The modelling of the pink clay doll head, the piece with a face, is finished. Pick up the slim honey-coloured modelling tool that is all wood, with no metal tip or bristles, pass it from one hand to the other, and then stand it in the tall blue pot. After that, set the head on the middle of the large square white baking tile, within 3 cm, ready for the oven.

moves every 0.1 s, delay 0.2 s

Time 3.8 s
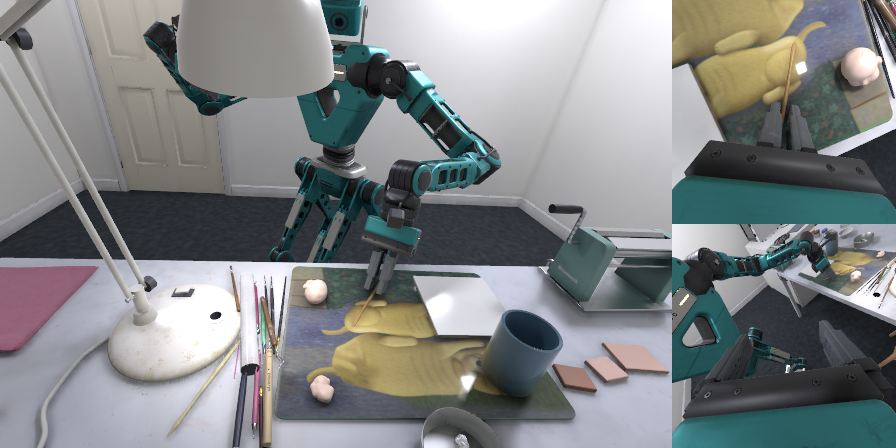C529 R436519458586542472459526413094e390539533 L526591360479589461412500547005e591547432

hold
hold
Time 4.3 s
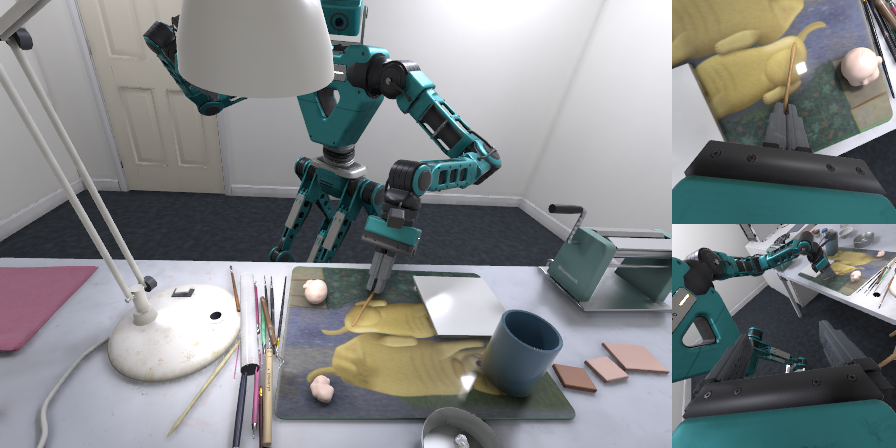C529 R436519458586542472459526413094e390539533 L526590361479590461412500547005e591546432

L488461501500496500500
L472472503500496500500e479502483
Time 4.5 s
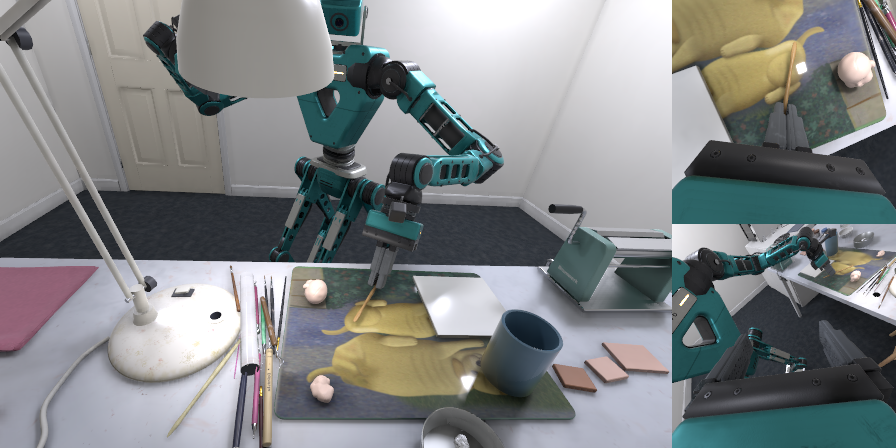C529 R436519458586542472459526413094e390539533 L525584361480590461411500545005e591544430

L458487506500497500500e465514482
L451496507500497500500
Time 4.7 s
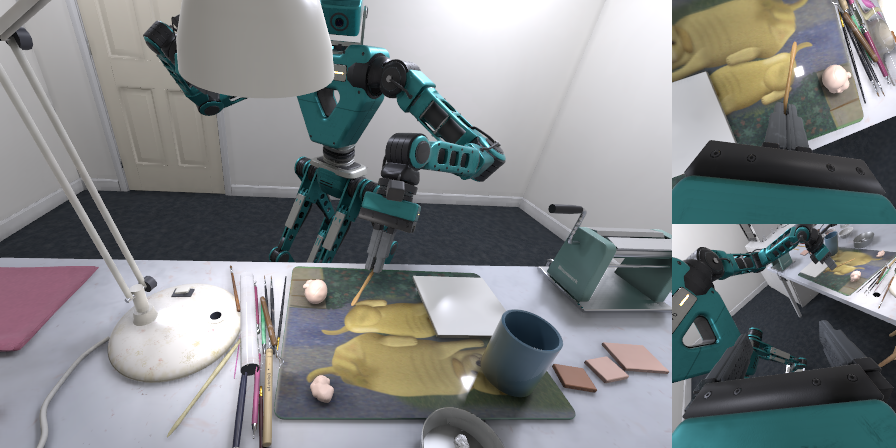C529 R436519458586542472459526413094e390539533 L520577361481590460409500542005e587544426

L449499507500496500500
L449499507500496500500
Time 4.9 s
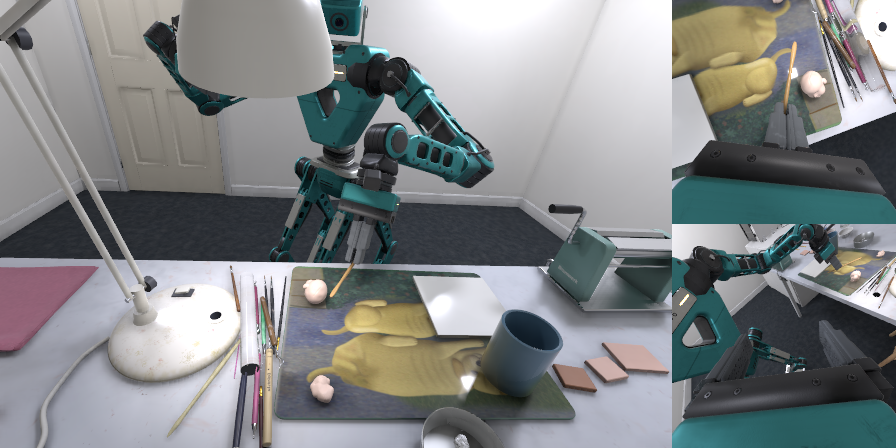C529 R436519458586542472459526413094e390539533 L509576362483590460408500540005e578548422

L449499507500497500500
L448500507500497501500e456500488
